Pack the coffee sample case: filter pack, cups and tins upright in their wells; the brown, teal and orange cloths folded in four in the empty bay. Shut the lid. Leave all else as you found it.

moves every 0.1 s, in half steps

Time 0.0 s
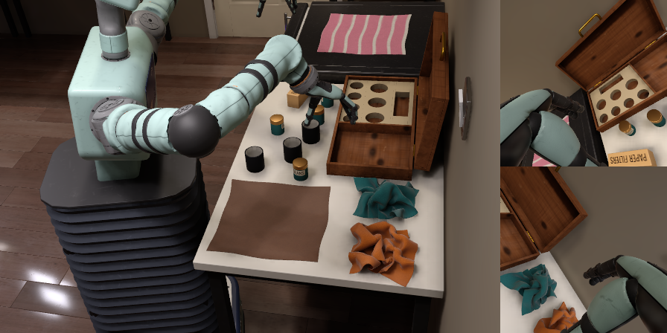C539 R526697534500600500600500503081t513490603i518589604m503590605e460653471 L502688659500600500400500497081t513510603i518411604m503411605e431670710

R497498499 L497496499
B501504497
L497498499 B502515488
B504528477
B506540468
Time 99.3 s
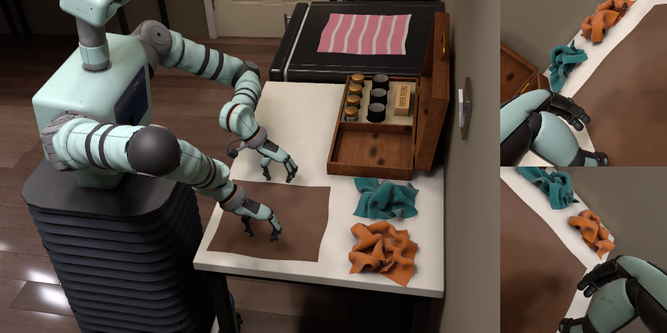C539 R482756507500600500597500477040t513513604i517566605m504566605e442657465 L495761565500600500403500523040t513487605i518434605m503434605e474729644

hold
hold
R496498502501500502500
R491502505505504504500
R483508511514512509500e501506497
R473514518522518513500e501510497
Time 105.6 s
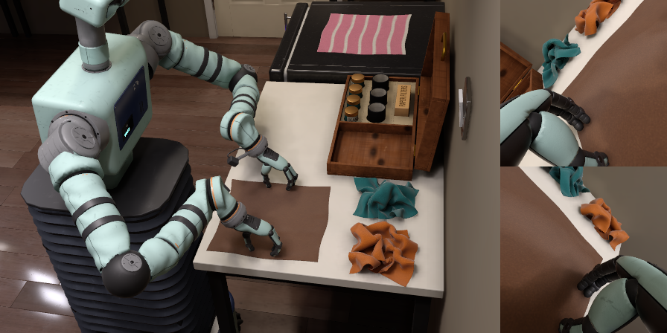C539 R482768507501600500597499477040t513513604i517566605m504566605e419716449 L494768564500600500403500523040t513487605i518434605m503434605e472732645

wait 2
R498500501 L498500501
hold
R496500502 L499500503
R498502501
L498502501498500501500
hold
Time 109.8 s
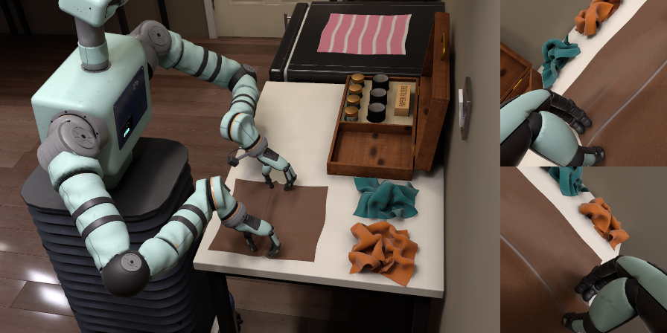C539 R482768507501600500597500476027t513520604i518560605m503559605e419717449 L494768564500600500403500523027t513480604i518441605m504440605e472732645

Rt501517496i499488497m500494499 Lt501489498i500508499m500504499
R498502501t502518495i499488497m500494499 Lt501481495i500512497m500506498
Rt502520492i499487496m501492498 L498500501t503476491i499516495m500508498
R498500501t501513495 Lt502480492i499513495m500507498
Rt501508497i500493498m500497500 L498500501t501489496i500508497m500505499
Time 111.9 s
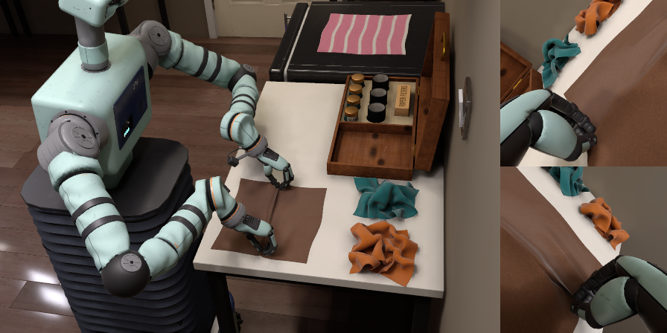C539 R482769508501600500597499476000t512536602i516548604m503548604e419717450 L494768565500600499403500523000t513463602i519453604m503452603e472732645

R499504498t504522488 Lt503478488m501506497
L498504501i493513494m501505498
Rm501492497 Lt503478488m500506498
Ri503483493 Lt503478488i495514494
Li500516492
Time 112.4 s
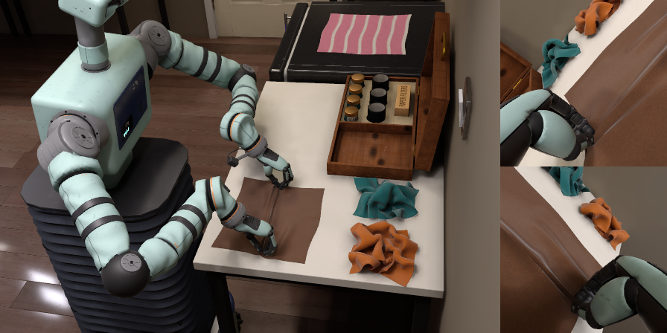C539 R482769508501600500597499476000t511536602i514548604m503548604e419717450 L494768564500600499403500523000t510461601i515453604m503454603e472732645

Rt505523488 Li502517492
hold
Lt504480489m501507497
hold
Li500517492
hold
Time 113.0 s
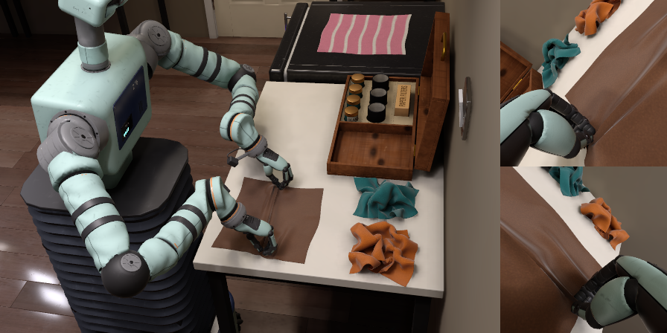C539 R482769507501600500597499476000t511536602i514547604m503548604e419717449 L494768565500600499403500523000t511459601i517453604m503453604e472732645

R497502499 L500502500m501508497
R497498499 L500496500
R499490498 L498488501
R497478499 L498478501
R497468499 L499470503
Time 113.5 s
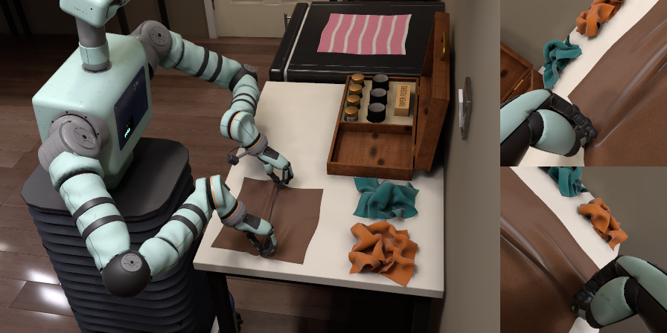C539 R482767507500600500597500476000t511536602i514547604m503547604e419716449 L494766564500600500403500523000t512456600i518459603m503453604e473732645

R497466499t505524487 L499468503
R498468501498500501500i502483492 L498468501
R500468500 L500468500502500499500
R502466499m500492496 L503466501
R502464499 L504464500
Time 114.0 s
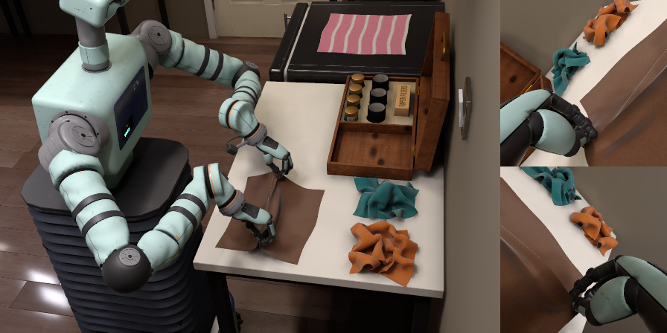C539 R482758507500600500597500476000t514540601i522545604m503546604e421711448 L495758564500600500403500523000t512456600i518459603m503453604e475729643

R504458500i494485493m501493497 L506460499
R506452499m501493497 L508452498
R508450498t503520489 L511450499
R513452498i497484492 L515450499
R518452495i497484492 L519452497
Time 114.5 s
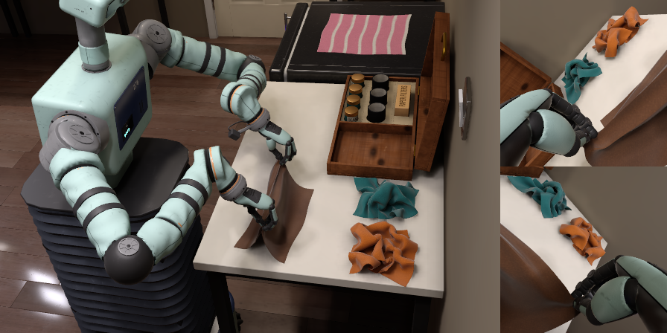C539 R484747506500600500597500477000t512541601i519545604m503546604e424704447 L497747564500600500403500523000t512456600i518459603m503453604e480723641

R524456494t504520489i498483492m501492496 L525456496
R530462493 L531462495
R535468493m501491496 L537468492
R540474491500498500500 L541474492
R544480489 L545480491500500500500
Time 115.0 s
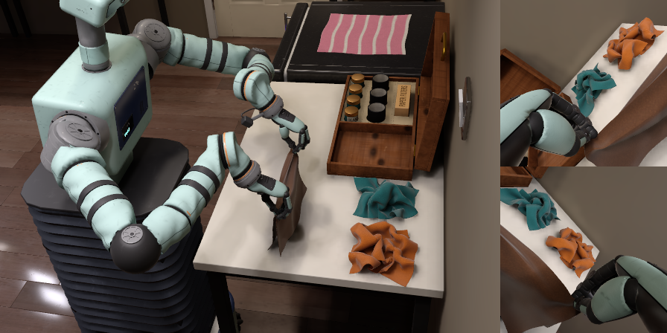C539 R494737504500600500597500477000t512541601i518545605m503546605e428699448 L507736561500600500403500523000t512456600i518459603m503453604e483716638

R545484491t505521488i498482491 L545484491
R545486491 L543486492
R537488490 L539488493
R526490493m501490495 L527490495
R514492497 L515494499
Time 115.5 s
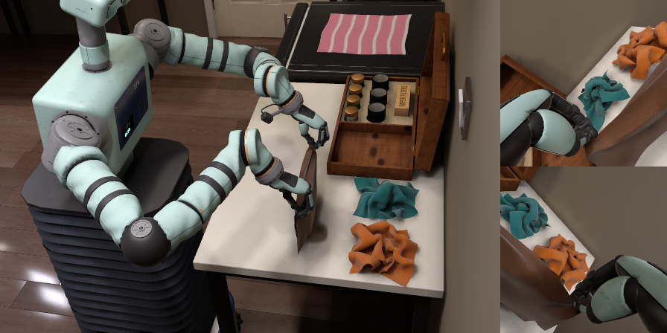C539 R505733501499600500597501477000t512541602i519545605m503546605e432698451 L519733559499600500403499523000t512456600i518459603m503453604e485713634

hold
hold
hold
hold
hold
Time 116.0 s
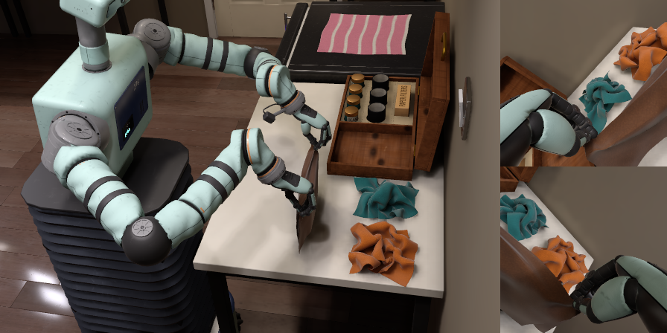C539 R506733501500600500597500477000t512541602i519545605m503546605e433698451 L519733558500600500403500523000t512456600i518459603m503453604e485713634

hold
hold
hold
hold
hold
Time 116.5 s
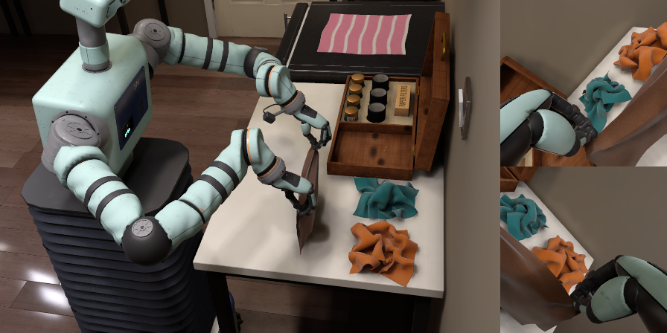C539 R506733501500600500597500477000t512541602i519545605m503546605e433698451 L519733558500600500403500523000t512456600i518459603m503453604e485713634

hold
hold
hold
hold
hold
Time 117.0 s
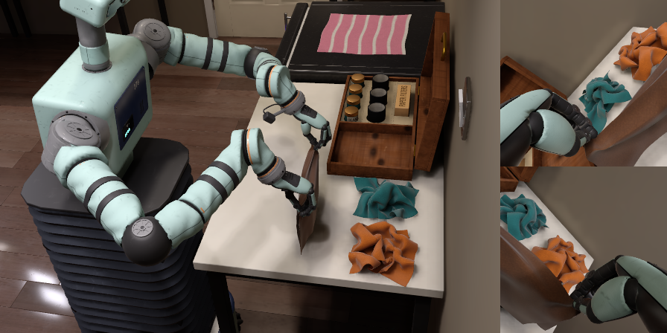C539 R506733501500600500597500477000t512541602i519545605m503546605e433698451 L519733558500600500403500523000t512456600i518459603m503453604e485713634

hold
hold
hold
R498498501
R494504501 L493504504
R487512502 L487512505
